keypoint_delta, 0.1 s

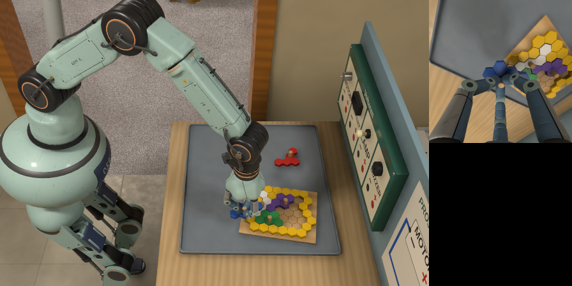R 70 993 713, 0 100 0, 100 0 2, 6, tips 0 -10 146, 10 6 147, -10 5 146. Base. Camera 1898, 0 72 69, 100 1 0

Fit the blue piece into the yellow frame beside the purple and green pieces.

R530498504508501491492501507t500511493i484491490m516491490
